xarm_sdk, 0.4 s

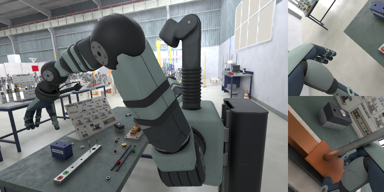R 482 -578 46, 0 0 -100, 100 -1 0, 31, tips 13 10 91, 13 70 93, 6 38 53, -9 36 47. L 522 192 340, 0 0 -100, -100 0 0, 81, tips 13 10 103, 18 -89 104, 3 -89 105, -11 -90 102. Base. Camera 42 542 518, 32 -93 -19, -95 -31 -6
right.set_servo_cartesian([481.9, -578.4, 46.4, 179.9, 0.2, 89.6])
right.set_gripper_position(327)
right.move_thumb(12.6, 10.5, 91.4)
right.move_index(13.0, 70.4, 93.1)
right.move_middle(5.6, 37.8, 53.0)
right.move_ring(-9.1, 36.4, 46.7)
left.set_servo_cartesian([522.2, 192.5, 339.7, 179.9, 0.1, -90.0])
left.set_gripper_position(850)
left.move_thumb(12.6, 10.3, 103.3)
left.move_index(17.8, -89.0, 104.3)
left.move_middle(3.4, -89.5, 105.3)
left.move_ring(-10.6, -90.1, 102.1)
base.move(0.0, 0.0, 0.0)

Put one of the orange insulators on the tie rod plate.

right.set_servo_cartesian([481.7, -578.4, 79.8, 180.0, 0.1, 89.5])
right.set_gripper_position(438)
right.move_thumb(13.0, 3.6, 96.6)
right.move_index(13.0, 76.8, 100.8)
right.move_middle(5.6, 37.3, 57.5)
right.move_ring(-9.1, 35.5, 50.7)
left.set_servo_cartesian([522.2, 192.4, 339.9, 179.9, 0.1, -90.0])
